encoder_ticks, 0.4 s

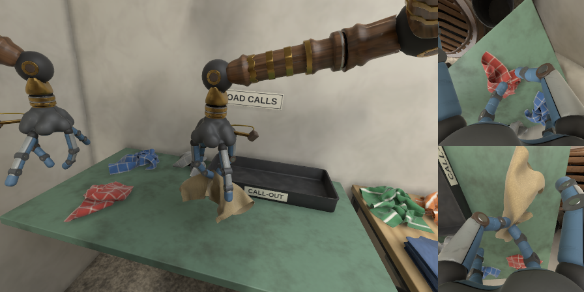R joints 32 81 -112 118 71 -75 -38, 515 -43 166, 0 1 -100, -62 79 0, 0, tips 0 -14 175, 115 0 177, 0 4 171, -115 0 177. L joints 82 96 -127 129 69 -58 -28, 427 437 158, 0 0 -100, -18 98 0, 29, tips 0 25 179, 146 0 157, 0 -24 179, -146 0 157. Torso joints 479. Base. Camera -42 -196 485, 90 22 -36, 26 -96 6
2414,2969,770,3391,2851,1199,1617,0,0,-14,175,115,0,177,0,4,171,-115,0,177,2976,3135,600,3513,2834,1392,1727,29,0,25,179,146,0,157,0,-24,179,-146,0,157,479,0,0,2048

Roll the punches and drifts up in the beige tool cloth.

2453,2971,783,3388,2862,1190,1689,0,0,4,162,116,0,177,0,-18,153,-115,0,177,2977,3137,601,3514,2835,1392,1727,29,0,24,179,146,0,157,0,-25,179,-147,0,157,478,0,0,2048
